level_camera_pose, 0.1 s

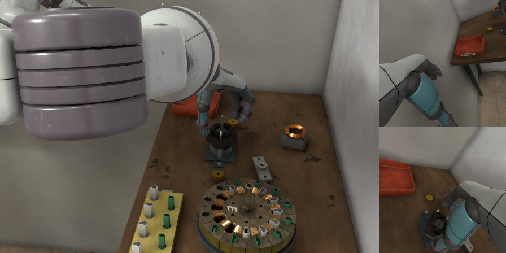R 73 567 854, -1 100 -1, 80 1 60, 84, tips 21 9 153, 30 113 154, 6 113 154. L -272 514 1124, 0 100 0, -89 0 -45, 119, tips 21 14 152, 30 -130 154, 6 -130 154. Base. Camera 652, 0 56 83, 100 0 0
R518642463499600499580501560084t500500500i500500500m500500500 L432629531500600500411500455119t500500500i500500500m500500500 B500500500

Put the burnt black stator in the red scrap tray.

R518647464500600500580501560077t500501500i500494500m500495500
